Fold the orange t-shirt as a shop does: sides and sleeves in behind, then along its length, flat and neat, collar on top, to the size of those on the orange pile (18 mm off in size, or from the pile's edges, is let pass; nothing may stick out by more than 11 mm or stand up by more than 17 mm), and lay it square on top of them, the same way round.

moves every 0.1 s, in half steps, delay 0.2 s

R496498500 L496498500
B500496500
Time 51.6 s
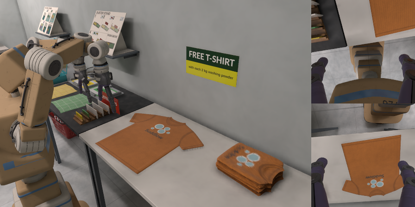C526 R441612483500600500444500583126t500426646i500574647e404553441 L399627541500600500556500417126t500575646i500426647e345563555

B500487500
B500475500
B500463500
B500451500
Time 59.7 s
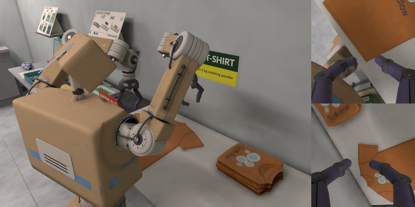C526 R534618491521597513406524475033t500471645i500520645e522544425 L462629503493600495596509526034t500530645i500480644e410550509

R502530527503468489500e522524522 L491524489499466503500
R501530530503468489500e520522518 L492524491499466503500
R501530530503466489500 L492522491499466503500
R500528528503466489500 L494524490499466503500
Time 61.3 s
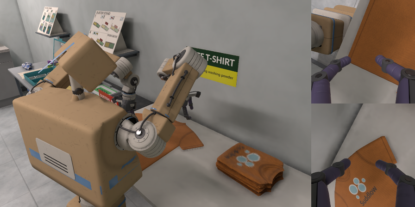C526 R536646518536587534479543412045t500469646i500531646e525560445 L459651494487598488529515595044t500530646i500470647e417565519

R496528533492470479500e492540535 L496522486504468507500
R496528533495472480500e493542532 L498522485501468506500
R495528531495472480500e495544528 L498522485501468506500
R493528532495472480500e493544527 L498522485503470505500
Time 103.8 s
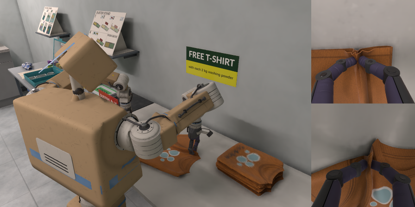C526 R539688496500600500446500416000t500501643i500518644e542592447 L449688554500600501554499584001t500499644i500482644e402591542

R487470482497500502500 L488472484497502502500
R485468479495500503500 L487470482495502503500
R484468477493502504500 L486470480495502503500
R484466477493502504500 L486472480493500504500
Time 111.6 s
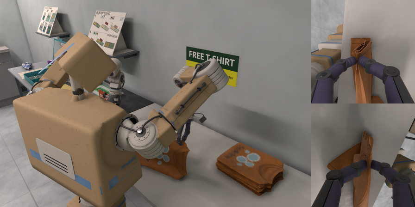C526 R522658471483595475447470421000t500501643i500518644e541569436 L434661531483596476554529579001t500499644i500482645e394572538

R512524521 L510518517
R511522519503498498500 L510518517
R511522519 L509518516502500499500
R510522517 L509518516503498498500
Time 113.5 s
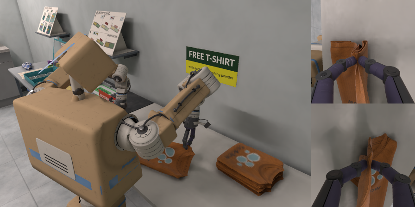C526 R530671482485596477448472419000t500501643i500518644e537579447 L439673540485596478553527581001t500499644i500482645e402580538

R507512508 L504514507
R509514511502500499500 L505514509501500497500
R508516514 L507514512
R508516514502500499500 L509516516502500499500
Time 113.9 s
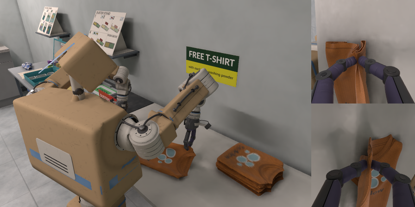C526 R531674484485596477449473419000t500501643i500518644e536581449 L440676542485596478552526581001t500499644i500482645e403582539

R509516516503500498500e490532519 L513516518
R511516515e492534518 L514514520503502498500e529528490
R510516513503502498500e488530519 L514514520e524534493
R508516514 L512514516e525532492
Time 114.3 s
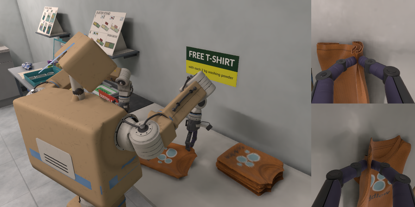C526 R533678488486597478448474418000t500501643i500518644e535585452 L443679546486597479552525581001t500499644i500482645e407585538

R507514512 L509514516503500498500e521526492
R509514511503500498500 L508514514e521524492
R508514509505500497500 L508512514505500497500
R506512510505502497500 L507512512
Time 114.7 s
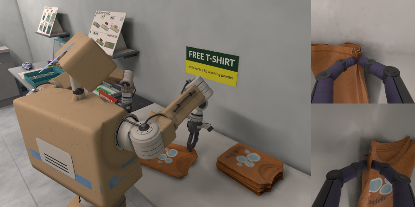C526 R536682491486597480448475418000t500501643i500518644e533590455 L446683550487597480553524581001t500499644i500482645e411591537

R505512509502502496500 L506510510503502498500
R505510509502500496500 L505508509505502497500
R504508507503500498500e492524509 L504508507
R501504502
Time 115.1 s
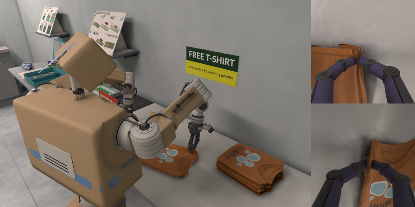C526 R538685494488598482446478418000t500501643i500518644e532593456 L448686553488598482554521581001t500499644i500482645e413594536

hold
hold
L496498498
hold
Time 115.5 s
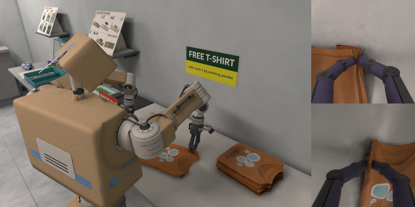C526 R539687495489598483446480418000t500501643i500518644e532595457 L449687554489598484554519582001t500499644i500482645e414595535

hold
hold
R497498495 L495498496
hold
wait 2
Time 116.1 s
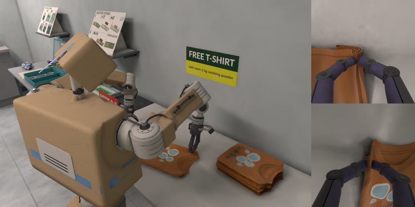C526 R539687495489598484446480418000t500501643i500518644e532595457 L449688554489598484555519582001t500499644i500482645e414595536

R499496498502500499500t500517488i500469484 L498498501502500499500t500482488i500532484
R501498502t500497498i500486495 L499498503t500502497i500515494
R502498503503500498500t500476502i500508501 L500498504503500498500t500524502i500493501
R502498503503500498500t500470503i500517502 L502498503503500498500t500529502i500484502
R502496503505500497500t500466502i500522503 L502496503503500498500t500533502i500479503
R503496505505500497500t500482501i500514502 L502496503505500497500t500519501i500486502
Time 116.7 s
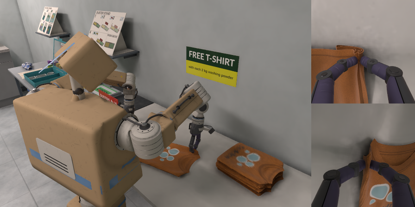C526 R539687496489598485446481418004t500495643i500515644e532595457 L449688556490598485555518582005t500506644i500484644e414595536

R503496505505500497500t500493500i500505501 L503496505504498495500t500508500i500495500
R505494504504500495500 L502496508504498495500
R506492506504500495500 L502492508507500496500t500499500
R504488507507500496500 L504488507507500496500t500499500
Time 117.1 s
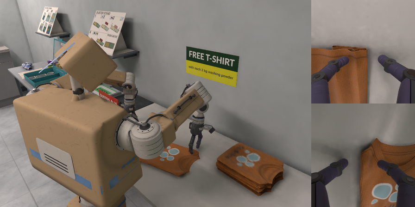C526 R540687498491599488446485417053t500464646i500534647e533595456 L451688557492599488555514582054t500536646i500466647e413595536

R502486503507500496500 L502486503507500496500
R501484502507500496500 L501484502507500496500
R499478498507500496500 L499478498507500496500
R498472497507500496500 L498470497506500494500
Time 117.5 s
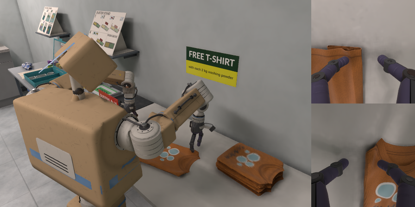C526 R542685500494600492446490417052t500465646i500534647e534593455 L452686559495600493555509583052t500535646i500466646e411593537

R497464495507500496500 L495464496506500494500
R496458493507500496500 L495458496507500496500
R496454493505500497500 L494454494505500497500
R496454493503500498500 L495450491503500498500
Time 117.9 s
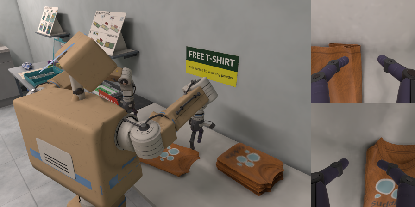C526 R542680500497600497445496416052t500465646i500534647e537589451 L452681559499600497555503583052t500535646i500466646e407588539

R493456492 L495454491
R492458491502500499500 L495456491
R490460487 L490462487500500500500
R486460485 L492460482
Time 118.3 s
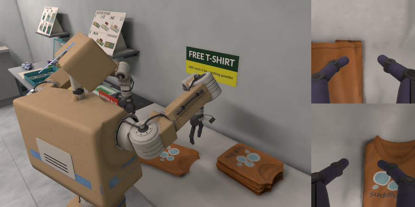C526 R541671499499600500445500416052t500465646i500534647e539583447 L452671559501600501555499583052t500535646i500466646e403582539

R482460481 L489460477
R479460480 L489460474
R479462475 L487462470
R476464475e496472486 L486464469
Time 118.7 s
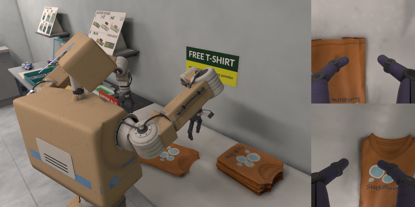C526 R539663497500600501445501416052t500465646i500534647e540577443 L450664556501600501555499583052t500535646i500466646e400576538

R476464475e492466486 L488464468
R476466475498502501500e492470486 L486466469e491472489
R483476482 L490478478
hold
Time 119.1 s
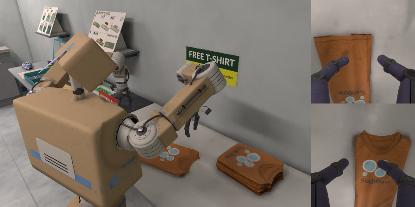C526 R534656492500600501445501416052t500465646i500534647e541571439 L448656550501600501555499583052t500535646i500466646e396571537

hold
L500498500500502500500
hold
hold
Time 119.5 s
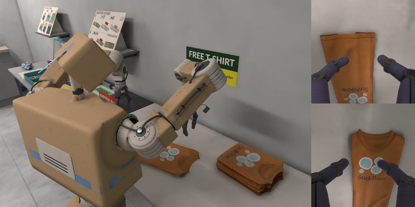C526 R533653490499600500445500417052t500465646i500534647e540569437 L447654547501600501555499583052t500535646i500466646e395568536

hold
hold
L499498498
R498498501
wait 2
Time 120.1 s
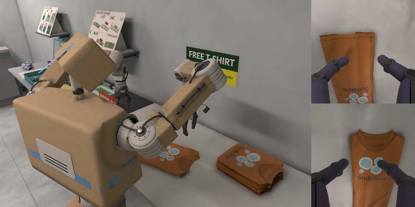C526 R533654490499600500445500417052t500465646i500534647e540569437 L447654547501600501556499583052t500535646i500466646e395568536

hold
L499496498 B500501498
B498503490
B495506479
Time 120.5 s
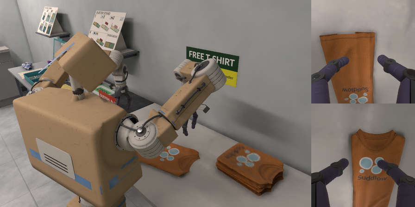C526 R533654490499600500445500417052t500465646i500534647e540569438 L447654547501600501556499583052t500535646i500466646e395568536

B492509467
B490512456
B488516446
B486518438
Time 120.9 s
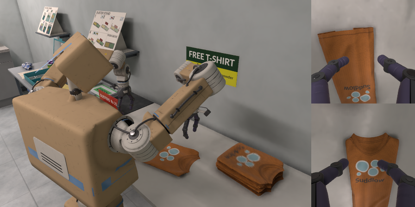C526 R533654482499600500439500421052t500465646i500534647e537569431 L452653545501600501562499579052t500535646i500466646e398568538

B484521430
B483522424
B482524420
B482524420
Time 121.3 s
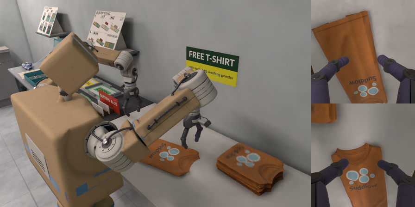C526 R531654461499600501425500434052t500465646i500534647e526569411 L463653538501600501575499566052t500535646i500466646e407568541

B482524418
B483524419
B483523424
B483522427
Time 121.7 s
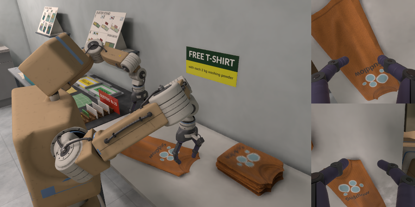C526 R522653436500600501412500453052t500465646i500534647e506569388 L474653527501600500589499546052t500535646i500466646e421568542

B485519434
L497498499 B487517442
B489514451
B491512460
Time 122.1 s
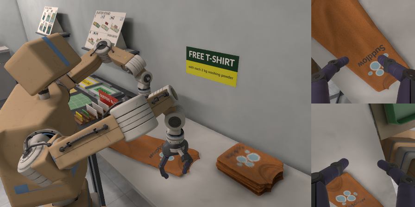C526 R510653416500600501404500472052t500465646i500534647e484569372 L481653515501600500596499527052t500535646i500466646e433568540

B494508472
B496505484
hold
hold
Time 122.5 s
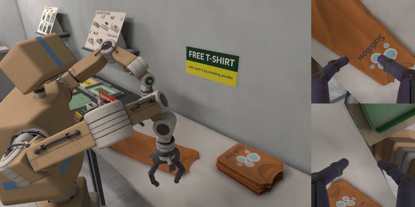C526 R502653407500600501402500482052t500465646i500534647e470569366 L484654508501600500599499517052t500535646i500466646e440568538

hold
R493498508500492496500 L498498501502502499500
R488500519498484492500 L499500503503506498500
R486500527498480489500 L500500504504508500500
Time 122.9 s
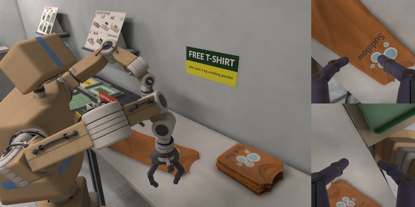C526 R502654407500600501402500483052t500465646i500534647e469569365 L485654508501600500599499516052t500535646i500466646e440568538

R487502529498478489500 L500502504504508500500
R487502529498478489500 L500502504506506499500
R483502531498476489500 L500502504506508499500
R482502533497474488500 L500502504506508499500
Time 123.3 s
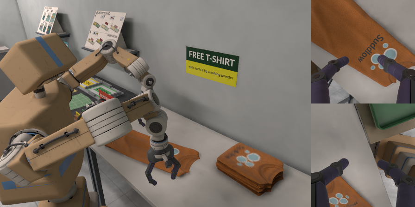C526 R500654413507600500405507468052t500465646i500534647e469568367 L485654509502600503599498511052t500535646i500466646e441568537

R482504533497474488500 L501504506506508499500
R483504535497474488500 L501504506506510499500
R483504535498472485500 L503504505506510499500
R482504536498470485500 L503504505506510499500
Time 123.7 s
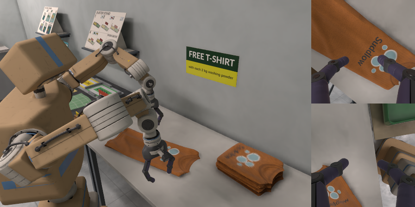C526 R497656420516599500414514451052t500465646i500534647e468567372 L486656510503600508600497505052t500535646i500466646e442568535

R482506536498470485500 L501506506508510498500
R483506538498470485500 L501506506508510498500
R481506539498468485500 L503506505508510498500
R479508540496468486500 L503506505508510498500
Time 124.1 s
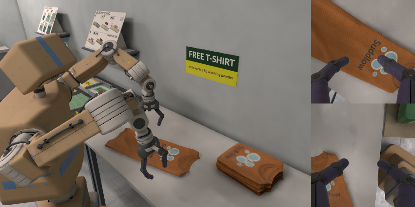C526 R494657427526596502428521434052t500465646i500534647e468566377 L487657512504599513600496497052t500535646i500466646e442568533

R480508542495468484500 L503508505508510498500
R480508542497466483500e493498539 L501508506506512499500
R480510542497466483500 L501508506506512499500
R482510541497466483500 L503508505508512498500
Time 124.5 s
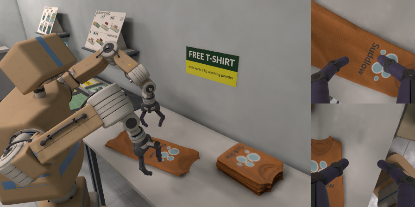C526 R491659436536593507449526418052t500465646i500534647e468566385 L488659513507598518599495490052t500535646i500466646e443569531

R482510541497466483500 L503510505508512498500
R481510539497466483500 L503510505508512498500
R479510540497466483500 L501510506508510498500
R480510542498466485500 L501510506508510498500
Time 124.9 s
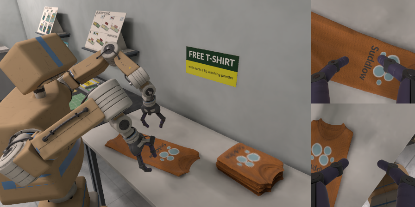C526 R488662445544589515474528408052t500465646i500534647e466566393 L490662515509597522598495481052t500535646i500466646e444570529

R480512542497464483500 L503510505508512498500
R482512541499464482500 L503510505508512498500
R481512539499466482500 L503510505508512498500
R481514539498468485500 L503512505508512498500
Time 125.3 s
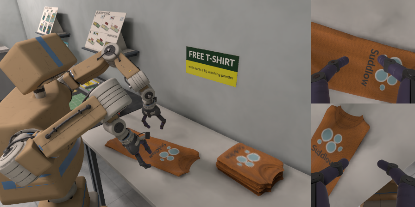C526 R484664455549584524501527404052t500465646i500534647e465569400 L491664516512596526596495472052t500535646i500466646e445571528

R482514541498466485500 L503514505508510498500
R483512538497468483500 L501514506508510498500
R482514536497468483500 L503512505508510498500
R483514535498468485500e513536506 L501512506508510498500
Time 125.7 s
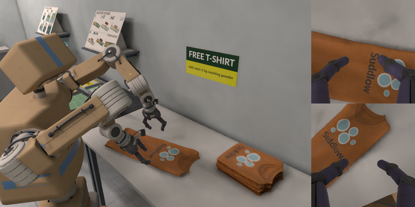C526 R481668464551578535528524407052t500465646i500534647e464572406 L492667518516594531593496465052t500535646i500466646e446572526

R483514535499468487500e523548496 L502512503506510499500
R485514534499470487500e524550493 L502514503506510499500
R485514534498472485500e520550495 L502514503508510498500
R484514532498472485500e518548492 L502512503508510498500e509520499
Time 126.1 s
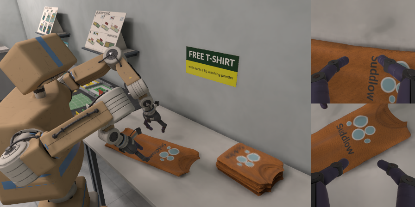C526 R478671472550574545550517415052t500465646i500534647e465579409 L493671519519592534590497458052t500535646i500466646e447574525

R484512532497472488500e516540491 L502512503506510499500e508522502
R486512531497474488500e515536489 L501512506506508499500e507522500
R487512529500476488500e514536487 L500512504506508499500e505514497
R487510526500476488500e509526488 L501510502506508499500
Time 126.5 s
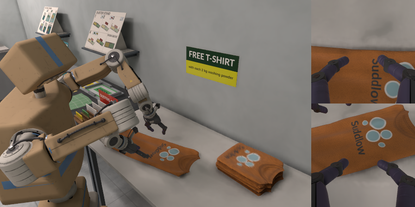C526 R475674479548570553567510427052t500465646i500534647e468588409 L494674520523590537587498451052t500535646i500466646e448577525

R488510523498476489500e508518493 L501510502504508500500
R488510523498478489500e506524490 L502510503503506498500
R489508520499482491500e509530488 L500508504503506498500e505518501
R493504511500488496500e507520489 L498504501e505516501
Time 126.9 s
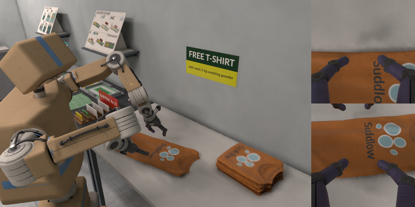C526 R473677485544567560579503439052t500465646i500534647e470594408 L495677521525589539584500446052t500535646i500466646e449579524

hold
hold
hold
hold
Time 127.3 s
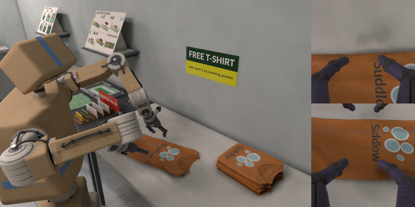C526 R472678488541566562583500445052t500465646i500534647e471597407 L495678522526588540583500445052t500535646i500466646e450581525

hold
R498498497 L499496498
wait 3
R496504498 L496504498
R496512498 L496514498
R496518498 L498520497
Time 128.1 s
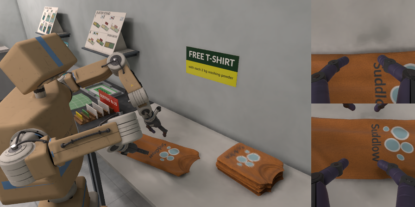C526 R472678487541566563583500445052t500465646i500534647e471598407 L495678522527588539583500445052t500535646i500466646e450581525

R498520497e505530493 L499520498e509526499
R497520495e506534487 L497520499e507530505
R495520496e505532488 L496520498e506530503
R496518498e501524495 L497518499e505522501
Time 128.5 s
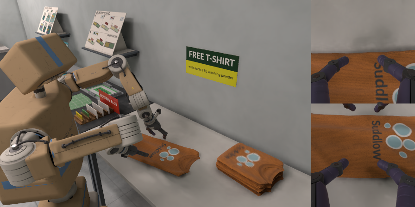C526 R472682487541566562583500445052t500465646i500534647e471601407 L495682522526588539583500445052t500535646i500466646e451585524

R497516499 L497514499e505520497
R499514498 L497512499
R499512498 L496512498
R497510499 L497510499
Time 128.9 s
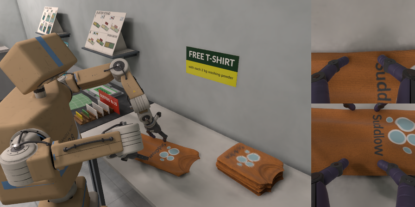C526 R472687487541566562583500445052t500465646i500534647e472606406 L495686522526588539583500445052t500535646i500466646e452589525

R497508499e502518492 L499508498
R499504498e504522486 L499506498
R498502497e504520486
L497500499
